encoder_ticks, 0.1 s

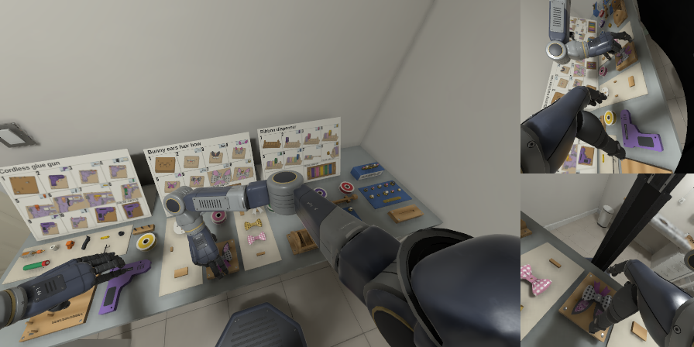R joints -15 68 -88 52 99 -103 -117, 342 61 72, 3 -16 -99, -99 -15 0, 96, tips 15 -13 123, 23 104 125, 7 106 125, -10 40 66, -22 40 59. L joints 101 23 -50 121 67 -116 -82, 310 354 179, 27 17 -95, -43 90 4, 96, tips 15 12 123, 21 -106 124, 4 -106 125, -13 -107 122, -28 -104 102. Torso joints 626. Base. Camera 110 -19 688, 66 -18 -73, -26 -96 0
1878,2819,1046,2636,3173,870,720,96,15,-13,123,23,104,125,7,106,125,-10,40,66,-22,40,59,3194,2311,1483,3422,2807,733,1117,96,15,12,123,21,-106,124,4,-106,125,-13,-107,122,-28,-104,102,626,0,0,2048

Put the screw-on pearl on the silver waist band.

1887,2824,1050,2651,3175,862,729,96,15,-11,123,23,102,125,7,104,125,-10,40,65,-21,39,59,3194,2311,1482,3422,2807,733,1117,96,15,12,123,21,-106,124,4,-106,125,-13,-107,122,-28,-104,102,626,0,0,2048
